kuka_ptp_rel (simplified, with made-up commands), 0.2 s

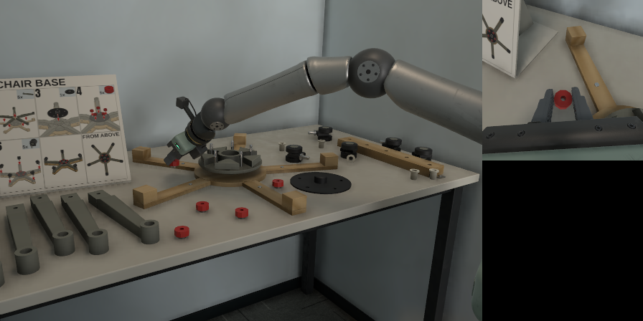R joints -5 64 11 51 -56 25 -134, 899 89 57, 76 -12 -64, -3 -99 14, 28. Torso joints 379. Camera 75 974 427, 54 -79 -30, -82 -57 1

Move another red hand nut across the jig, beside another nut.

PTP_REL {A1 -5.96, A2 -7.27, A3 -8.56, A4 13.90, A5 -5.43, A6 -4.64, A7 16.82}
GRIP(0.0)
